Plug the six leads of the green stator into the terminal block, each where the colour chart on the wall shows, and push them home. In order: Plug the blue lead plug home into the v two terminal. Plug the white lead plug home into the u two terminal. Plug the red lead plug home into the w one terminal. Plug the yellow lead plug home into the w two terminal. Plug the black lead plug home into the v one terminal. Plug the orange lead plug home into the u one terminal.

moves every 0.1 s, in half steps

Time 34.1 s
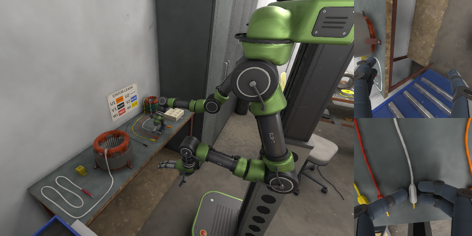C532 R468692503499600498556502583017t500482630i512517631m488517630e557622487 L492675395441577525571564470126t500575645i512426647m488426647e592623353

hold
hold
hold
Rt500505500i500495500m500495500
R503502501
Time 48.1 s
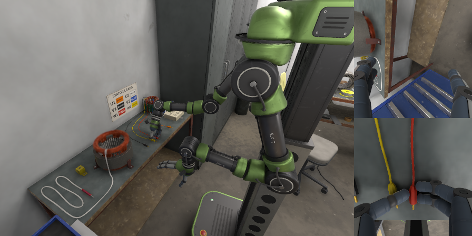C532 R463693489499600497544503590009t500486629i512513631m488512631e553620483 L492676395441577525571564471126t500575645i512426647m488426647e592623353

Rt500502500i500495500m500497500
Rt500501500i500499500m500499500
Rt500503498i500497498m500497498
Rt500507495i500495496m500494496
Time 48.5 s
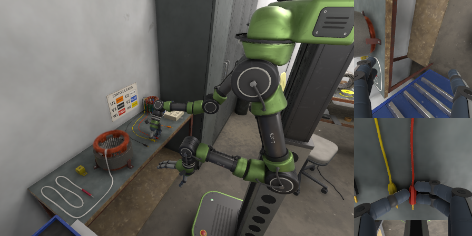C532 R463693489499600497544503590007t500486629i512511631m488511631e553620483 L492676395441577525571564470126t500575645i512426647m488426647e592623353

Rt500510494i500493496m500493496
Rt500509495i500494496
Ri500494497
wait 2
R504488502
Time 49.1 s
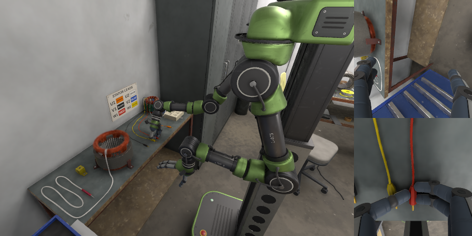C532 R463693489499600498544503590006t500488628i512510630m488510630e553620483 L492675395441577525571564470126t500575645i512426647m488426647e592623353

R506474506501500502500
R509460511508502509500
R515456517515504517500
R521452527522504524500
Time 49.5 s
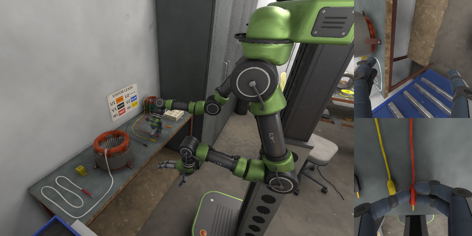C532 R464688491494600502545501589006t500488628i512511630m488511630e558623482 L492676395441577525571564470126t500575645i512426647m488426647e592623353

R529448539525506529500
R537448552527508533500
R543452562528508534500
R549456571530508533500
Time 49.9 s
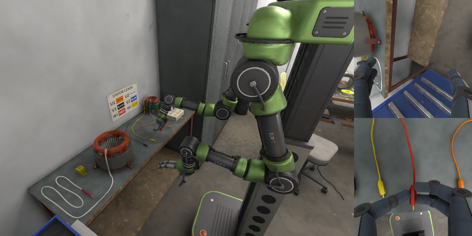C532 R469679500476595518549496587006t500488628i512511630m488511630e573629479 L492675395441577525571564470126t500575645i512426647m488426647e592623353

R550460577529508531500
R553464585529508531500
R556468590530508533500
R557472596530508533500
